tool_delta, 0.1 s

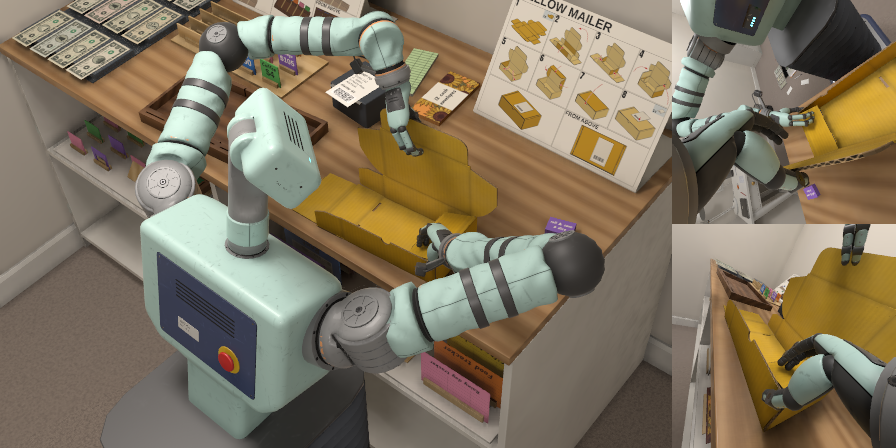R 61 1365 1203, -34 91 22, -5 -25 97, 39, tips 13 15 104, 18 64 105, 4 68 105. L 56 1182 1336, 46 87 16, 12 -24 96, 53, tips 12 -6 104, 18 -72 105, 4 -72 105. Base. Camera 2230, -6 72 69, 100 8 0

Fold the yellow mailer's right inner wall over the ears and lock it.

R498502504514495504505t500496501i500504501m500500501 L500500500500500500499t500500500i500500500m500500500 B500500500
